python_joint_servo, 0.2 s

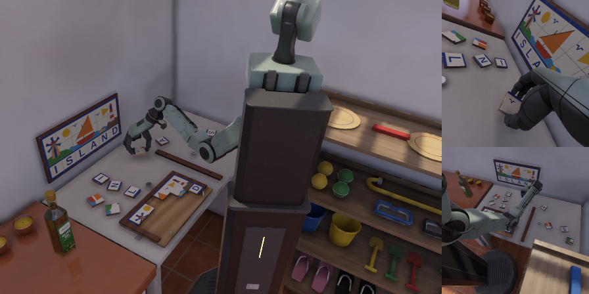R joints -44 32 75 32 -87 -56, 448 525 78, 0 0 -100, -25 97 0, 51, tips 19 20 149, 31 90 150, 8 90 150, -14 51 68. Torso joints 635. Base. Camera -954 224 1145, 81 -6 -59, -1 -100 8
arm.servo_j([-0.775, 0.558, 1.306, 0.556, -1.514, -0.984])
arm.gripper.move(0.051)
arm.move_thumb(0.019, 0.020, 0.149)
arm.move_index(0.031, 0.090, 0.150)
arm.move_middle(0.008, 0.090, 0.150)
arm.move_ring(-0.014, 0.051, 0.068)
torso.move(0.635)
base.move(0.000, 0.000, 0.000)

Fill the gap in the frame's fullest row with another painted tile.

arm.servo_j([-0.812, 0.438, 1.511, 0.504, -1.524, -0.833])
arm.gripper.move(0.036)
arm.move_thumb(0.020, 0.034, 0.147)
arm.move_index(0.031, 0.083, 0.149)
arm.move_middle(0.008, 0.083, 0.148)
arm.move_ring(-0.014, 0.052, 0.067)
